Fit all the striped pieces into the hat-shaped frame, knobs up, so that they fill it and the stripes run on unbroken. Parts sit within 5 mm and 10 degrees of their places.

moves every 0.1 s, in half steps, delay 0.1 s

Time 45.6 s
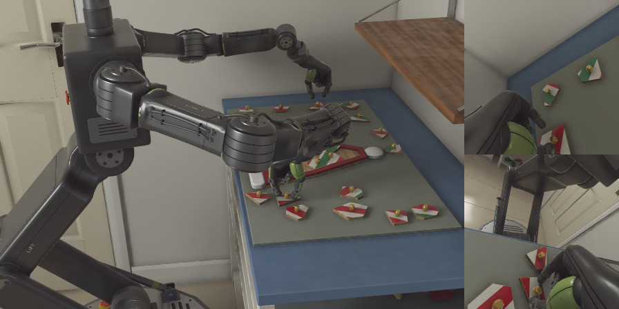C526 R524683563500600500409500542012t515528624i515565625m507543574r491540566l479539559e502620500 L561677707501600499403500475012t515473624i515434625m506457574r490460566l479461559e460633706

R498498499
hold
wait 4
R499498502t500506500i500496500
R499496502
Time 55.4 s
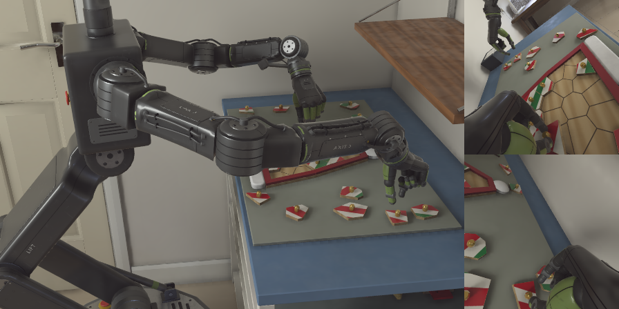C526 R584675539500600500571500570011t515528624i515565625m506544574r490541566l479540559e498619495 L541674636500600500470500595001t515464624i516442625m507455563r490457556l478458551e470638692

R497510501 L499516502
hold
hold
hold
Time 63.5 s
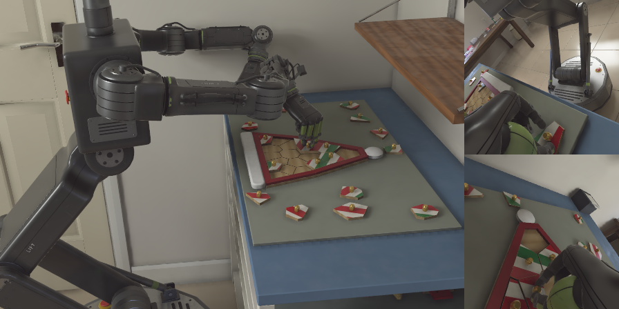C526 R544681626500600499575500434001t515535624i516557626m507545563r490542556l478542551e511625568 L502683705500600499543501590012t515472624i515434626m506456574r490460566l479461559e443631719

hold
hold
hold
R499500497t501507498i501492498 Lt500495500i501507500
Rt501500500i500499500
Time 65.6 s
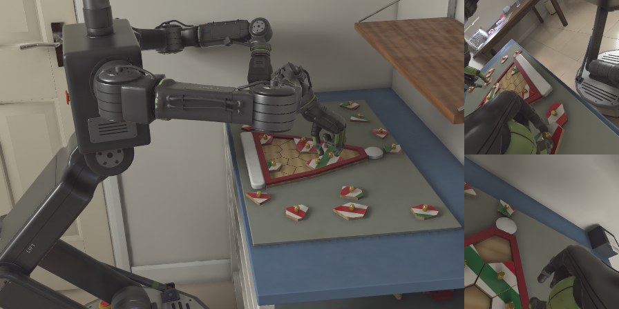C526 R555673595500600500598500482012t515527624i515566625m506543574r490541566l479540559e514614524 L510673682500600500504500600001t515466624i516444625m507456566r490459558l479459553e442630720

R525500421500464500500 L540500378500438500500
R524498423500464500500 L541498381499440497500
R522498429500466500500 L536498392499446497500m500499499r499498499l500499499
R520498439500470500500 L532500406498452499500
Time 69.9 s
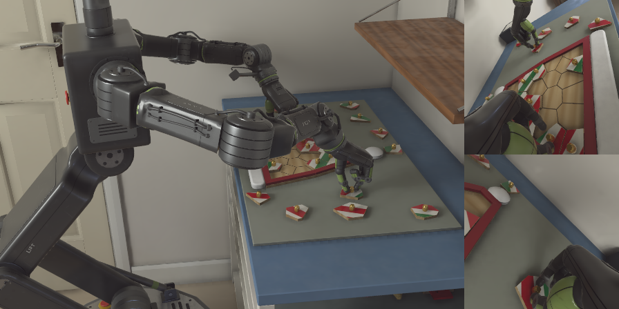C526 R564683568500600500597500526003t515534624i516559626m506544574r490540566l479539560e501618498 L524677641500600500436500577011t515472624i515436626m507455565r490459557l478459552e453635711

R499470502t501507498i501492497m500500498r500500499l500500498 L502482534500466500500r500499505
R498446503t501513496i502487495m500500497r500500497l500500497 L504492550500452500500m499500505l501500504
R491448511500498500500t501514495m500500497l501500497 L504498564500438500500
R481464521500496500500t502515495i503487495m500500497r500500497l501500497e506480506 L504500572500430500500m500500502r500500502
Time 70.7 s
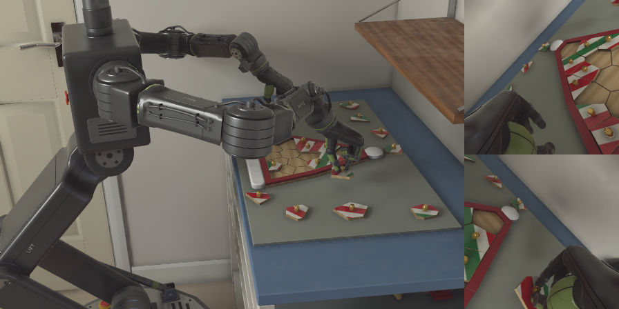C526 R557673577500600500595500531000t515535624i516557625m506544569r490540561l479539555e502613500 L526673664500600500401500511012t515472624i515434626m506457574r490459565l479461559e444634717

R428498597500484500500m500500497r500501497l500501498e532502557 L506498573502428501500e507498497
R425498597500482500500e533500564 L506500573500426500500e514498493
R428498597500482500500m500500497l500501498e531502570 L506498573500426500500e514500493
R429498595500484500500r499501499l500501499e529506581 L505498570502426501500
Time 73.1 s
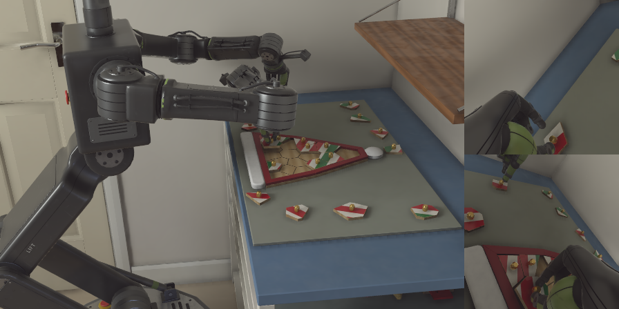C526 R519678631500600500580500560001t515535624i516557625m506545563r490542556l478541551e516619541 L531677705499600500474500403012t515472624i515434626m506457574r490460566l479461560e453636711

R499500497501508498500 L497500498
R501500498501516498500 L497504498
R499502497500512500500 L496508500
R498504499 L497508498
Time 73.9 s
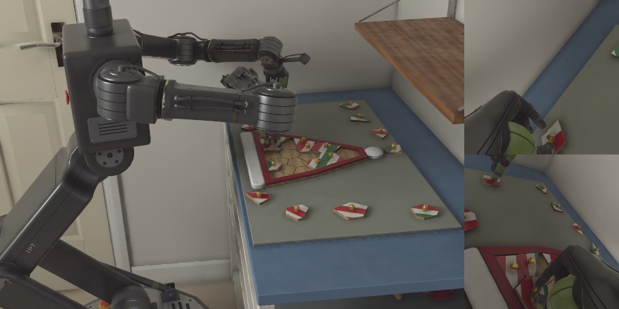C526 R519680631500600500585500553001t515535624i516557625m506545563r490542556l478541551e515621543 L531680705499600500474500403012t515472624i515434626m506457574r490460566l479461560e453637710

R497504498 L498506499
R496504500e501498503 L498506499
R496502500 L498506499
R498500499 L499504497
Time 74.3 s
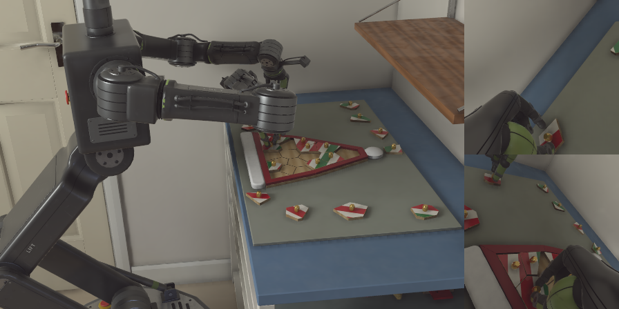C526 R519681631500600500585500553001t515536624i516557625m506545563r490543556l478541551e515622543 L531682705499600500474500403012t515472624i515434626m506457574r490460566l479461560e453638710

hold
hold
L498498499
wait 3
R498500499t501507498i501493498 Lt500495500i500506500
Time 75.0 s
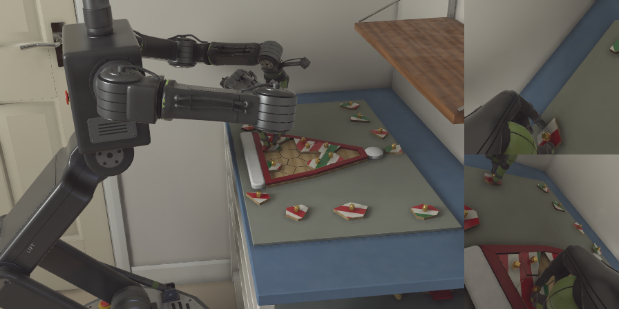C526 R519681631500600500585500553001t515535624i516557625m506545563r490543556l478541551e515621543 L531683705499600500474500403012t515472624i515434626m506457574r490460566l479461560e453639710

Rt500499500i500499500
Rt500498500i500502500 Lt500495500i501507500
R499496497t500496500i499504500 Lt500495500i501507500
R499478497t500494500i499508500m500500502r500499502l500499501 Lt500496500i501507500
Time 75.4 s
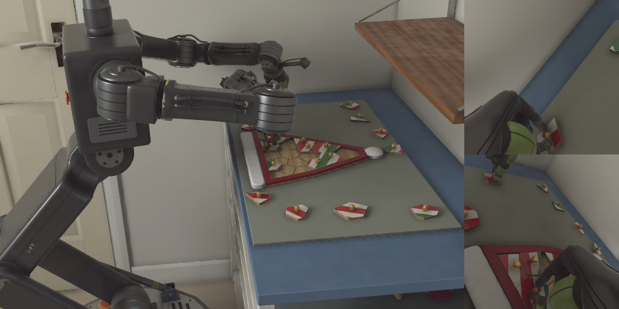C526 R519682631500600500585500553004t515533624i516559626m506545563r490543556l478541551e515622544 L531683705499600500474500403003t515467624i516441626m506456574r490460566l479461560e453639710

R500458496m500499506r500498506l501498505 Lt500499500i500503499
R504456486500504500500i500504500m500499504r500499504l500499504 Lt501494498i501508497m500500499r500500499l500499499
R511468472500508500500m500498505r500498504l500499503 L497492498t501488496i502512495m500500497r500500497l501500497
R524482449500516500500m500499504r500499505l501499504e499486457 L498470496t502485494i503514494l501500497
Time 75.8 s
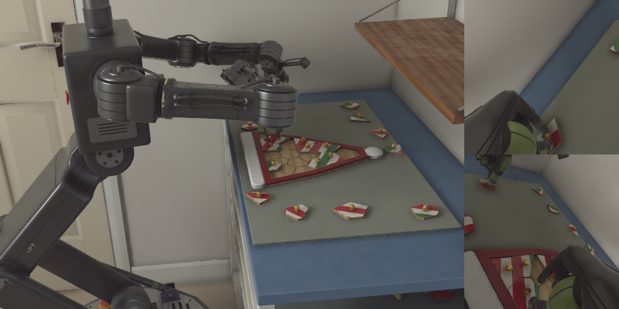C526 R519675630500600500585500552012t515528624i515566626m506544568r490541560l478540554e516618542 L531683705499600500474500403002t515467625i516443626m506456574r490460566l478461560e453638710

R535494423500526500500m500499504l501499504e496488440 L499448497m500500497r500500497l501499497
R546498403500532500500 L499458497t501485495i502515495m500500497r500500497l501499497
R553498392500536500500m500500502r500500502 L499480494500502500500m500500497r500500497
R554498387500538500500l500500501 L498486484500506500500t502486496m500500497r500500497l500500498
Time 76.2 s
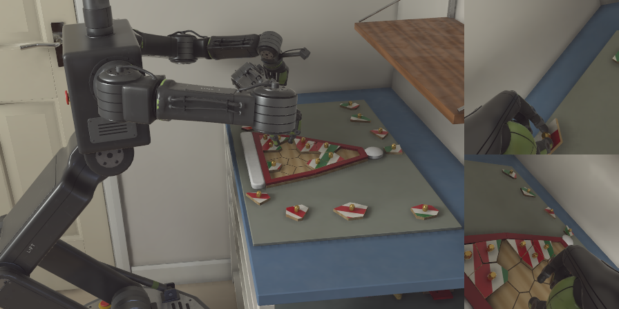C526 R528673612500600500594500533012t515528624i515566626m507543572r490540565l479539559e515616530 L530676705499600500474500403000t515465624i516444626m506456569r490460561l479460555e453636711

R554498387500538500500m500501502e474496422 L498480470500514500500
R554500387500538500500e471492427 L498482444500528500500t503485495m500500497r500499497l500500498
R555498388500538500500e469494430 L497492417500540500500
R555500388498538499500e469494437 L497498394500552500500e509504494
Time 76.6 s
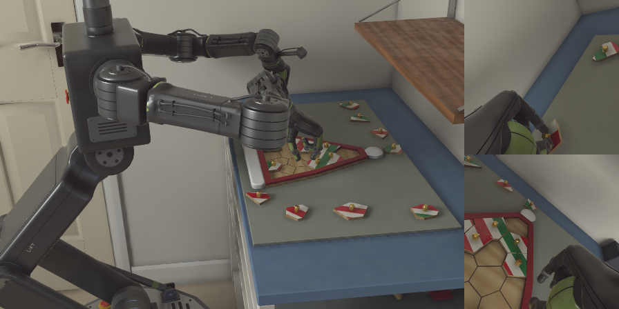C526 R538673591500600500600500509012t515528624i515566626m507543574r490540566l478539559e509616512 L530673698500600500464500407000t515465624i516444626m506456567r491460559l479460553e453635711

R554498387498538499500e468494443 L496500381500558500500m500499497r499499499l500499499e514504490
R555496388500538500500e469494449 L496496376498562499500e517504485
R554498390500538500500e471498457 L496498376498562499500e520508480
R547498402500534500500e476498468 L496498376498562499500r500499499l500499499e525506476
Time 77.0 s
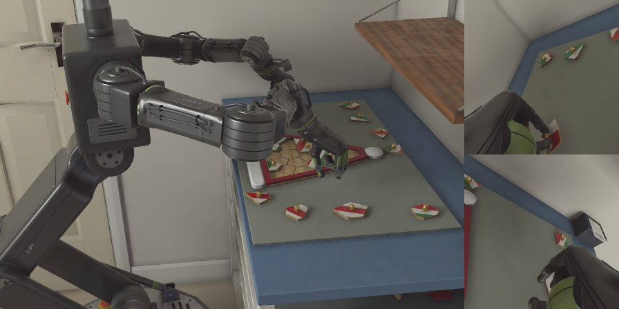C526 R550673567500600500598500481012t515528624i515566626m507543574r490540566l478539559e502614499 L530673674500600501429500429001t515465624i516444626m506455563r490458557l479459552e456636709

R540500416498530499500 L496498376499562502500e530502472
R529504440498522499500 L497498379499560502500
R517510463498512499500 L497498379498560499500
R505516484500506500500 L495500378498560499500
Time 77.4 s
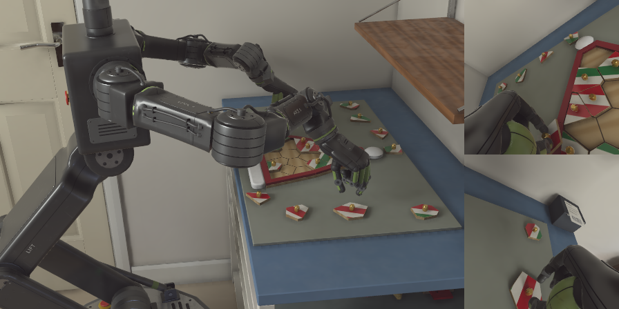C526 R560674548500600500591500459012t515528624i515566626m507543574r490540566l478539559e497614493 L529673644499600501404500473001t515465624i516444626m506455563r490458556l478458551e462637702

R499516497 L495498378498562499500
R498508503 L495498378497562501500e538496453
L495498382497560501500e537492450
L496496392498554499500e534494448
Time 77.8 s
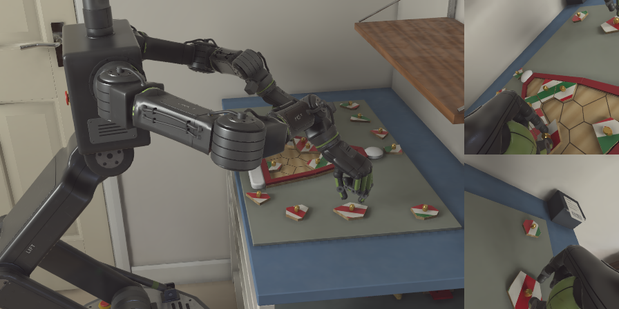C526 R560677546500600500590500457012t515528624i515566626m507543574r490540566l478539559e497616493 L528673620500600501401499514001t515465624i516444626m506455563r490458556l478458551e470638693

L496498407498546499500e527500451
L497504434498532499500e518502464
L498512463498520499500
L498520484
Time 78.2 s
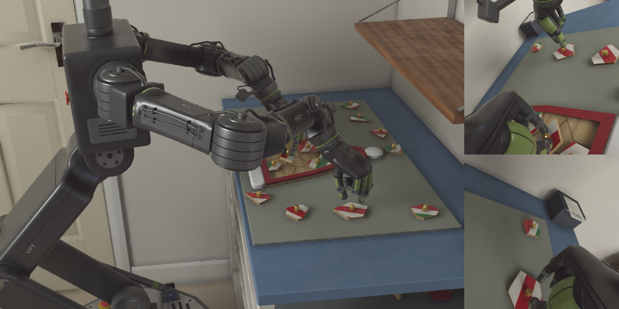C526 R560677546500600500590500457012t515528624i515566626m507543574r490540566l478539559e497615493 L528674599500600501412500548001t515465624i516444626m506455563r490458556l478458551e476637682

L498524496
L497514501
L498504503
hold
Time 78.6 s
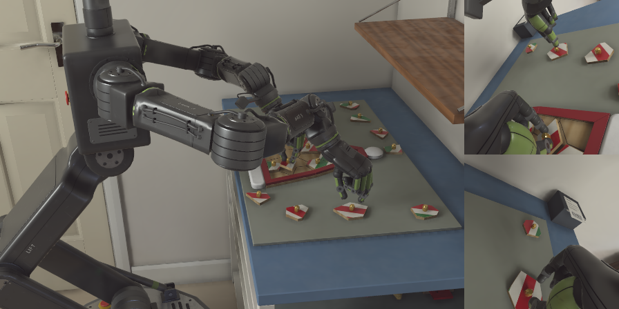C526 R560677547500600500590500457012t515528624i515566626m507543574r490540566l478539559e497615493 L528678598500600500413500550001t515465624i516444626m506455563r490458556l478458551e476639681

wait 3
L498498503
R498498503 L497498505500502500500
hold
hold
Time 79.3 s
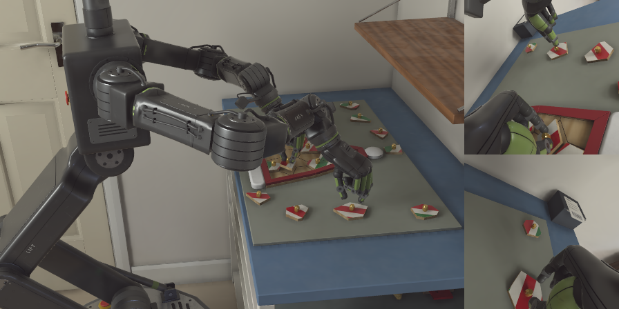C526 R560677547500600500590500457012t515528624i515566626m507543574r490540566l478539559e497615493 L527678598500600500413500550001t515465624i516444626m506455563r490458556l478458551e476639682

hold
R497498501 L498498499500496500500t504485495i503515494r500499500
R499504502 L499498497500492500500
R499508502 L498500496500492500500
R499510502 L498504499
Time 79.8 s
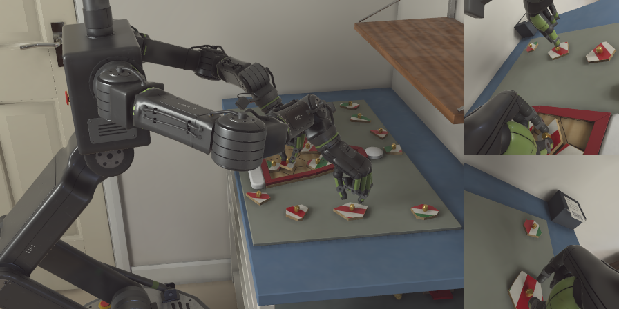C526 R560678547500600500590500457012t515528624i515566626m507543574r490540566l478539559e497616493 L528678598500600500412500548001t516466624i517444626m506455563r490457556l478458551e476639681

R499508502 L497506501
R499508502 L499506502
R497508501 L497506501
R496508502 L496504502
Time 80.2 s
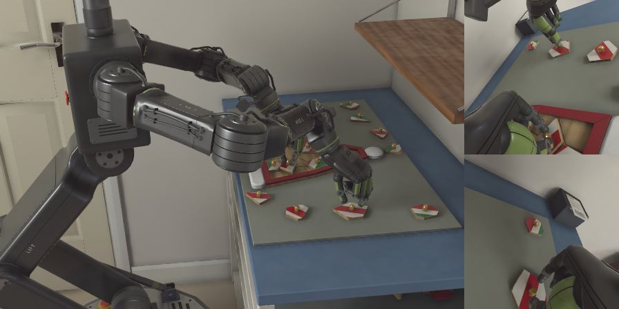C526 R561680547500600500590500457012t515528624i515566626m507543574r490540566l478539559e498617494 L528679598500600500411500546001t516466624i517444626m506455563r490457556l478458551e476640680

R496508502 L494504501
R499508502
R499506502 L496502502
hold
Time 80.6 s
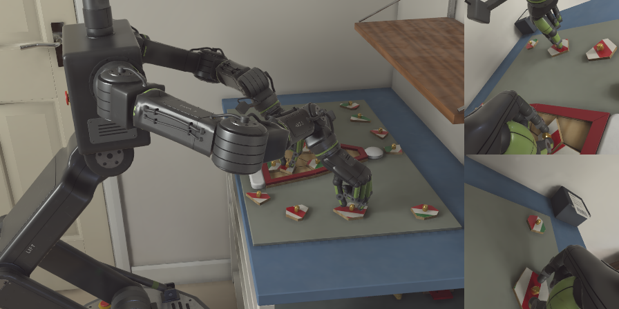C526 R561683547500600500590500457012t515528624i515566626m507543574r490540566l478539559e498618494 L527681598500600500411500546001t516466624i517444626m506455563r490457556l478458551e475641680

hold
R497498501
L499498502
L501498503500498500500
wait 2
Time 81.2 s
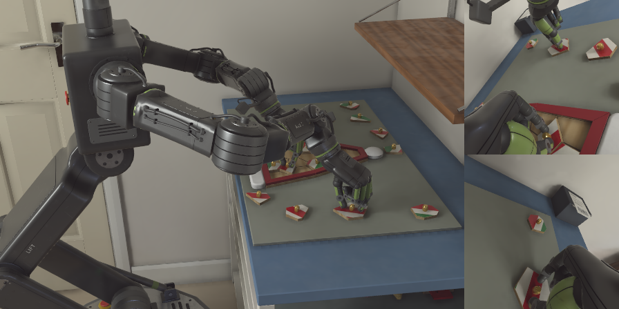C526 R561683547500600500590500457012t515528624i515566626m507543574r490540566l478539559e498618494 L527681598500600500411500546001t516466624i517444626m506455563r490457556l478458551e475641680

Rt501502500i500497499 Lt502487496i501513495
R499496502t500504500i500494500 L497500501t501494499i500506498
Rt500504500i500495500 Lt500501500i500499500
Rt500504500i500496500 L496496502t500502500i501497500
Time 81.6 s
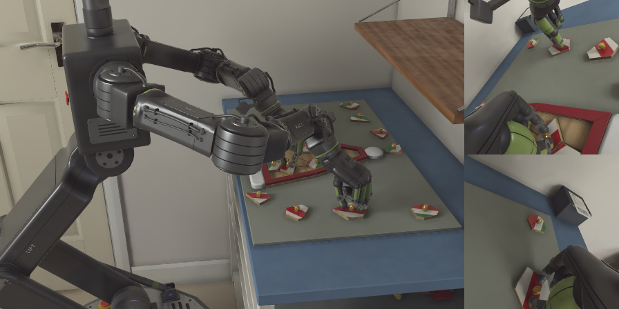C526 R561683547500600500590500457009t515529624i515564625m507543574r490540566l478539559e498618494 L528681598500600500411500545001t516466624i516444626m506455563r490457556l478458551e475641680

Rt500504500i501494500 L496478502t500504500i500496500
L498460503t500507499i499490499m500500502r500501502l500501501
Rt500504500i501495500 L497458508500494500500t500505500i499492500m500501507r500500504l501502505
Rt500503499i500496498 L493468519500488500500t500502500i499495500m500501505r500501503l500501504
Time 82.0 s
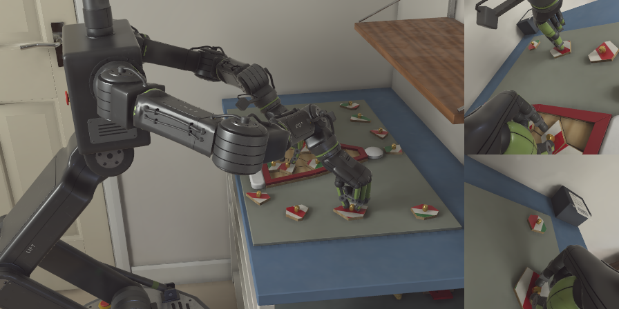C526 R561683547500600500590500457003t515533624i516558626m507544574r490540566l478539559e498618494 L527677598500600500411500545008t516471624i517439626m506455563r490457556l478459551e476639681

Rt501508497i501491496m500500498r500501498l501501498 L486482536500478500500m500502505r500502506l500501503
R496494502t501514495i502486494m500500497r500500497 L482492553500468500500t499499500m500502504l500500502
R497468501m500500497r500500497l501501497 L478498567500460500500i499501500r499500503e479502536
R498444503498498499500m500500497r500500497 L476498575501456498500m500500502r500500502l500500502
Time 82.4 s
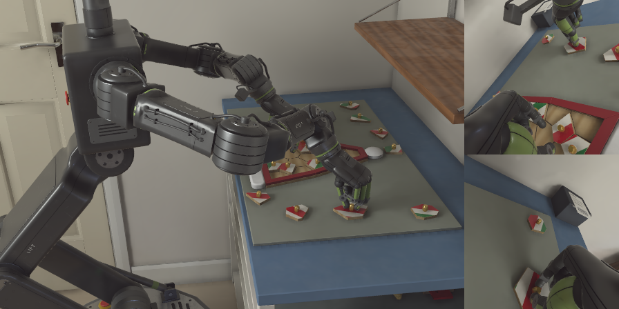C526 R561683547500600500590500457001t515534624i516556625m507544572r490540564l479539558e498618494 L525673605500600500405500531012t515473624i516434626m506458570r490460563l478460556e474639685

R499446513500492500500m500500497r500500497l500500498 L473498578501454498500m500499502r500500502
R501464524500484500500t502513496m500500497r500500497l500500498 L473500578502452501500l500500502
R504482550500470500500 L476500577502452501500
R507492574500456500500m500500497r500501497l500501498 L475498579502452501500m500499501l501500501
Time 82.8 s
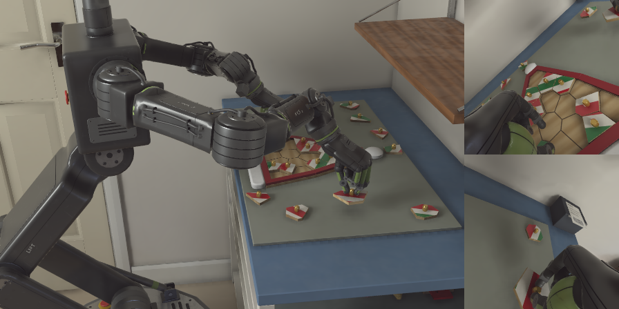C526 R561674550500600500593500463001t515534624i516556625m507544569r490540561l479540555e498615494 L520673622500600500400500497011t515472624i515434626m506458573r490459565l478460558e469640693

R509498594500444500500e526496533 L475498579500452500500e476500530
R510498606500436500500m500500497r500501497l500501498e529492540 L473498578500452500500l501501501
R511496612501434498500 L473498578502452501500
R509496611501434498500m500500497r500501498l500501498 L473498578502452501500e477492528
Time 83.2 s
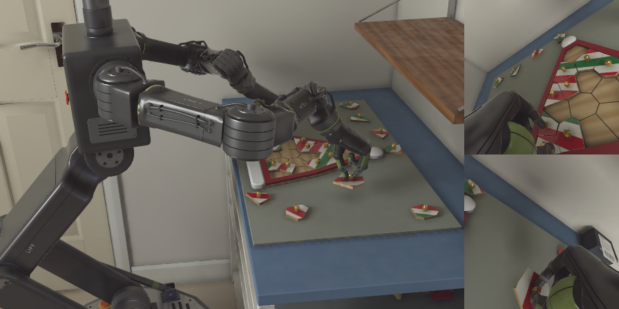C526 R563673568499600500600501501001t515534624i516556625m507544566r490541558l478541553e503614500 L516673638501600500407500462012t515472624i515434626m507457574r490459566l479461559e463641699

R511498609501434498500 L475498576502454501500e480472535
R511498609500432500500 L475498576502454501500e482458539
R511498609500432500500m500501499r499501499 L475498576500452500500e482456536
R511496609503434499500 L476498575500452500500e478460534
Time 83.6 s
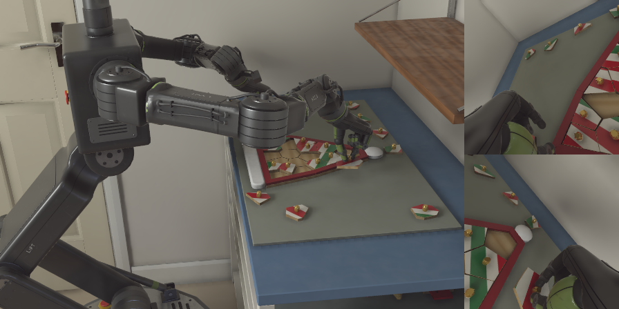C526 R566673592500600499587501549001t515534624i516556625m507544563r490542556l478542551e510614513 L510673655500600500426500433012t515472624i515434626m507457574r490459566l479461560e458636707

R510496599503440499500 L477496569500458500500e479460529
R508498584501450498500 L481498559500464500500e482460524
R504506557501464498500 L486504541502474501500e489470517
R502512534501478498500 L492510523502484501500e495486508
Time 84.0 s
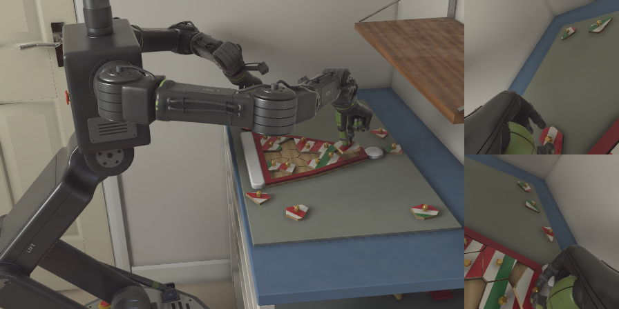C526 R568673613500600499558501581001t515534624i516556625m507545562r490542556l478542551e515616530 L506673670500600500451500413012t515472624i515434626m507457574r490459566l479461560e453627714

R501522513500488500500 L495514508e498494503
R499524502 L497514501500498500500e500498500
R499516497501500498500 L499510497e503496499
Le500502500
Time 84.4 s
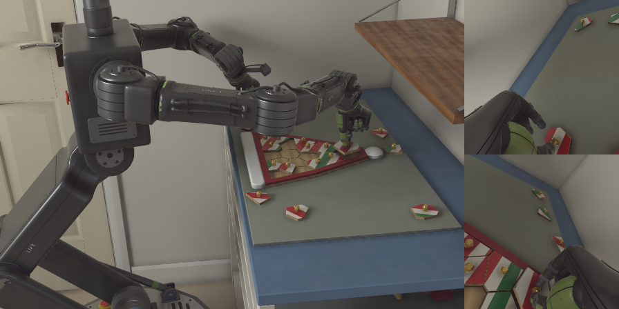C526 R569677618500600499548501587001t515534624i516556625m507545562r489542556l478542551e515620536 L505676674500600500458500409012t515472624i515434626m507457574r490459566l479461560e452625715

L498498499
hold
hold
hold
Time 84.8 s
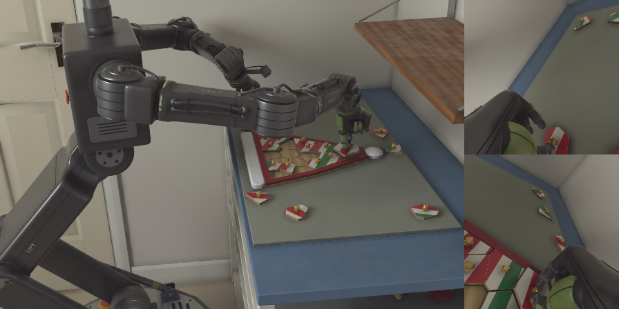C526 R569678618501600500549500587001t515534624i516556625m507545562r489542556l478542551e515620535 L505677673500600500458500409012t515472624i515434626m507457574r490459566l479461560e452625715

L499498497
hold
R498498496 L498498496
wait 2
R497496501
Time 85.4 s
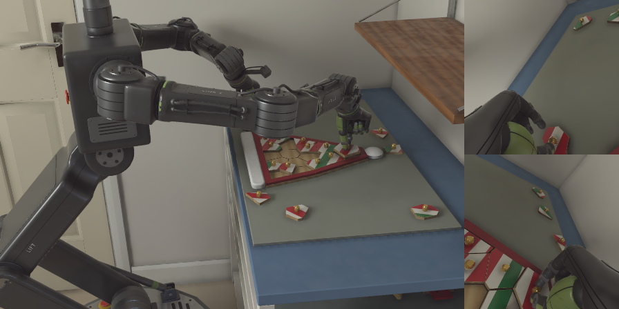C526 R569678617501600500549500587001t515534624i516556625m507545562r489542556l478542551e515620535 L505677673500600500458500409012t515472624i515434626m507457574r490459566l479461560e453625714

R497498501 L498500499
R499500502500498500500 L497504498e503494499
R500502500500496500500 L495506497e504488500
R500504500 L495508497e504488500
R498504499500498500500 L497508498e503494499
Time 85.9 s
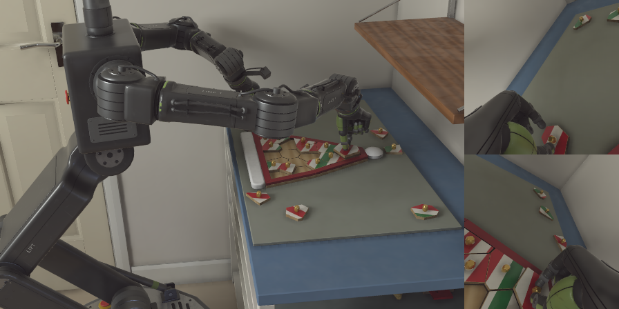C526 R569679618500600500548500588001t515534624i516556625m507545562r489542556l478542551e515621536 L505678673500600500458500409012t515472624i515434626m507457574r490459566l479461560e453624714

R498502499 L498508499
R498504499 L498508499
R498504499 L498510499
R498504499 L498510499
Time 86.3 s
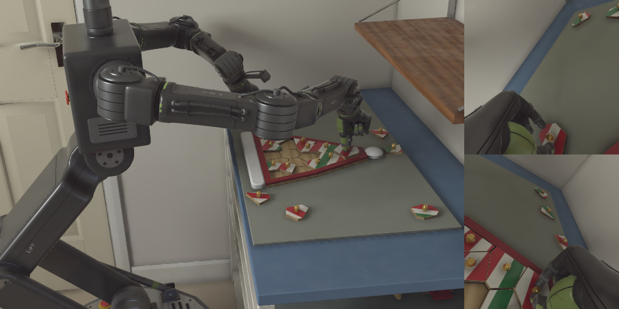C526 R569680618500600500547500588001t515534624i516556625m507545562r489542556l478542551e515622536 L504680673500600500458500409012t515472624i515434626m507457574r490459566l479461560e453624714

L498508499
R498502499 L498506499
L498504499
hold
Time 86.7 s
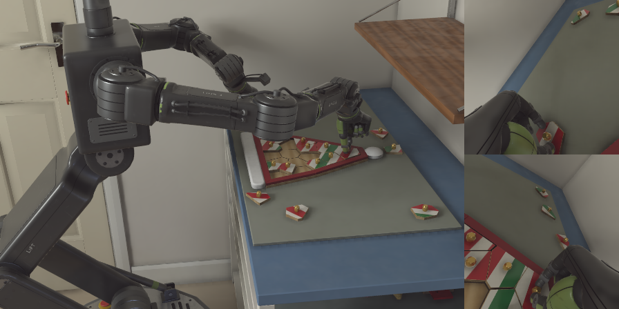C526 R569681618500600500547500588001t515534624i516556625m507545562r489542556l478542551e515622536 L504683673500600500458500409012t515472624i515434626m507457574r490459566l479461560e453625714

hold
hold
R497500498t501508498i501493498 Lt500495500i500506500
Rt500501500i500499500
Rt500498500i500502500 Lt500495500i501507500
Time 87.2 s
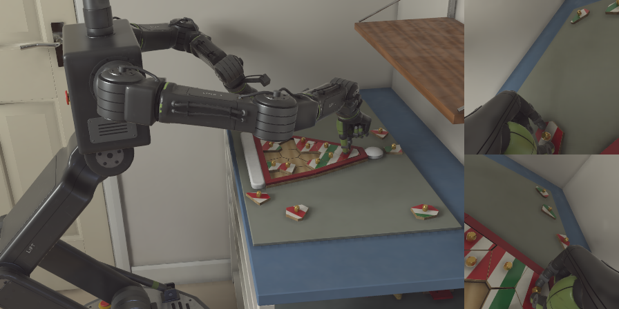C526 R569682618500600500547500588002t515534624i516557625m507545562r489542556l478542551e515622536 L504683673500600500458500409008t515470624i515437626m507457574r490459566l479461560e453625714

R499496497t500496500i500504500 Lt500496500i501507500
R499476497t500494500i499507500m500500502r500499502l500499501 Lt500496500i501507500
R499456497i499507500m500499505r500499504l501498503 Lt500499500i500503499
R500454493500502500500t500498500m500497506r500498507l501498506 L498498499t501494498i501508497l500500499
